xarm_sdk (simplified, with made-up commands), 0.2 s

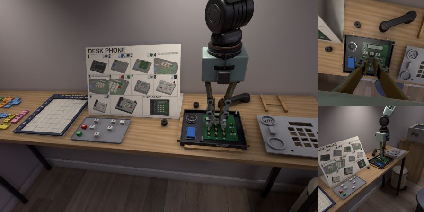R 413 -603 70, 0 0 -100, -100 0 0, 17. Camera 480 -83 520, 21 -77 -61, -98 -18 -11
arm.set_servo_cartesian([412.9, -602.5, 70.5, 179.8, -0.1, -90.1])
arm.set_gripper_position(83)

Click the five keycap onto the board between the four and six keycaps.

arm.set_servo_cartesian([413.0, -602.7, 62.5, 179.8, -0.2, -90.1])
arm.set_gripper_position(63)
